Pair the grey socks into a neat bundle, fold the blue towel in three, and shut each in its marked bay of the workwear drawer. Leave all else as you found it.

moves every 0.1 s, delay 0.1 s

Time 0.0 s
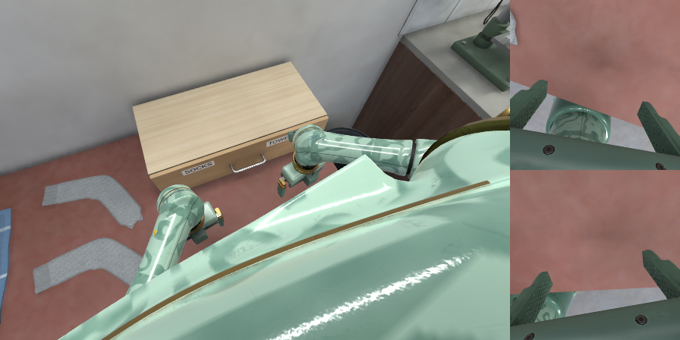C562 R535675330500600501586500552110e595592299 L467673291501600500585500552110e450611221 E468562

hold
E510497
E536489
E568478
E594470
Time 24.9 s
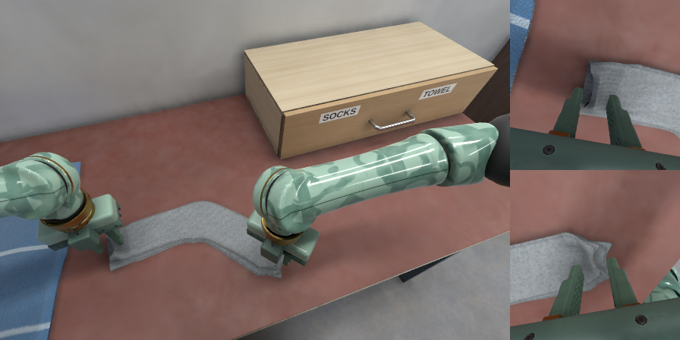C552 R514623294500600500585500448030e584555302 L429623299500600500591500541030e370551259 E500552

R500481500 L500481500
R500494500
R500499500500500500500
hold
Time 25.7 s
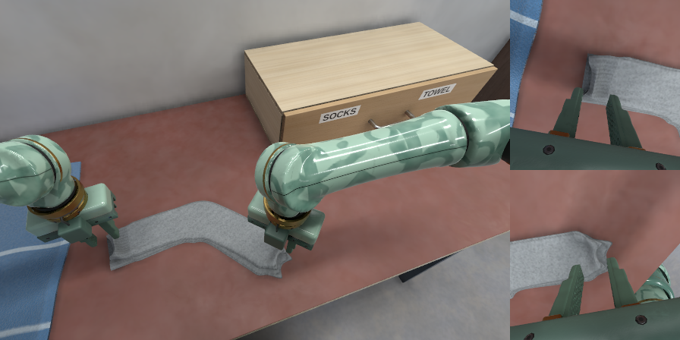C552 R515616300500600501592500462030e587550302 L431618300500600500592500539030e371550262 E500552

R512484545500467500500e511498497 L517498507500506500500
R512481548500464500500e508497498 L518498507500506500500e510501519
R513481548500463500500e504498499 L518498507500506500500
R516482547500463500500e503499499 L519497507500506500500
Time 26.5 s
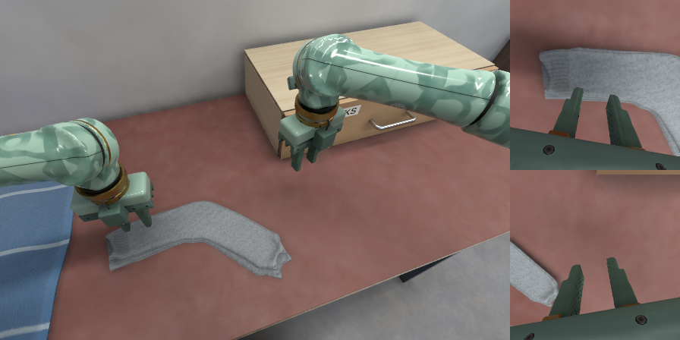C552 R532602338502600504578496563030e594550299 L447616306499600500597501523030e381552277 E500552

R547498526510465496500 L519498507500506500508
R550499523510465496500 L519498507500506499500
R550499523510465496500 L518499507501506499506
R551499523511465496500 L518499506501506500500
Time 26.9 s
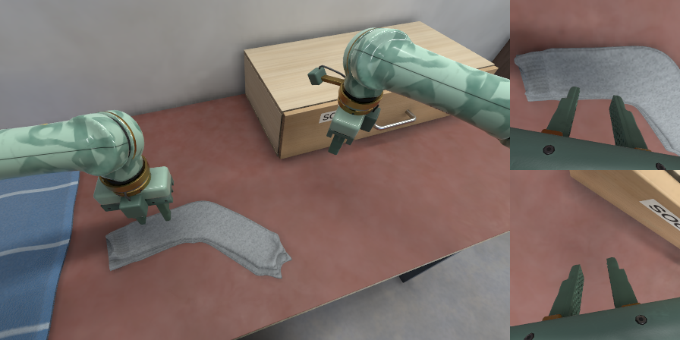C552 R550602348501598518542484589030e604554293 L454616309500600500599500515044e386552282 E500552

R550499522511465496500 L518499507500506500507
R546499521510465496500 L519499507500506500500
R543499521510466496500 L519499507500506500506
R541500521508474497500 L518499507500506500500
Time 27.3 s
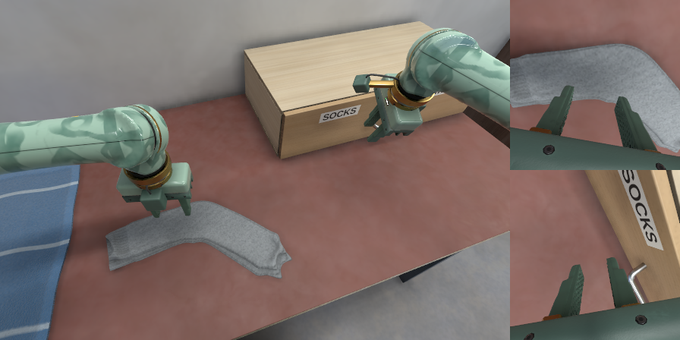C552 R572601357494595531491468594030e615558283 L462616312500600500600500506057e393553289 E500552

R541501523505483498500 L518499507500505500506
R541503525503491499500 L517500507500505500500
R539504525 L515500506500505500503
R532503522 L512500504501504499500
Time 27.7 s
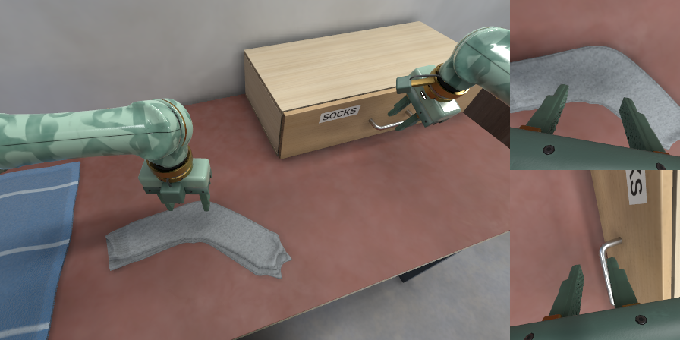C552 R590602368488593536470463588030e618559279 L469616315499600500600501498066e400554294 E500552

R523502518 L509499503501503499500
R511501510 L505499501
hold
hold
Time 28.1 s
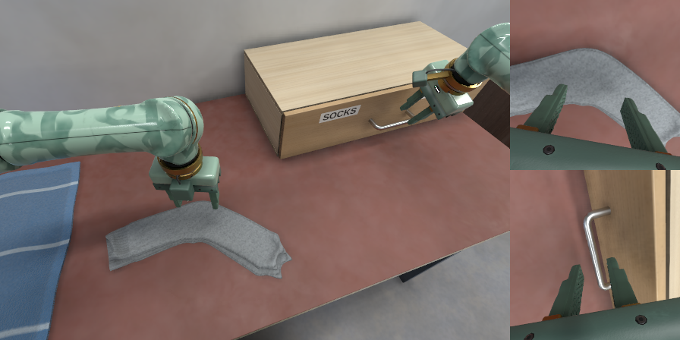C552 R599603374488593536470462588030e615559283 L473616317500600500600500494066e403554296 E500552

R499499499
hold
hold
L501513500500501500500
L501526501
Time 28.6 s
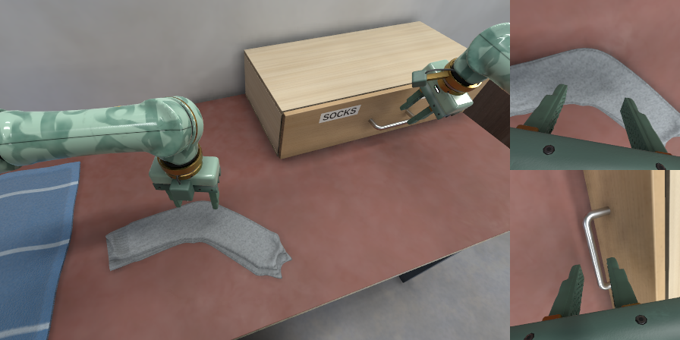C552 R599603374489593536470462588030e615559283 L473616317500600500600500494066e403554296 E500552

L501532501500501500500
L500532501
L500527500
L500519499500500500489
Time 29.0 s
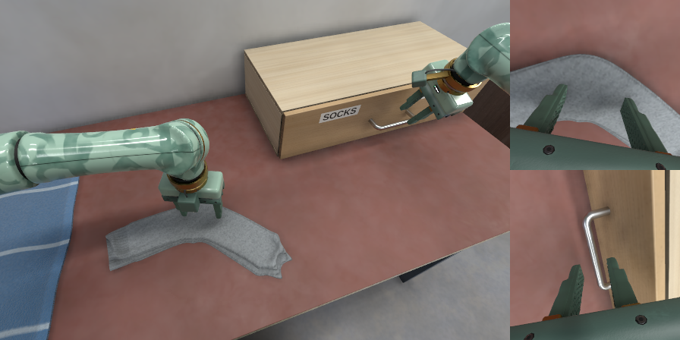C552 R599603374489593536470462588030e615559283 L473629317500600500600500493066e405562294 E500552

L500510499
L499505498500500500490
L499505498500500500490
L499505497500500501490
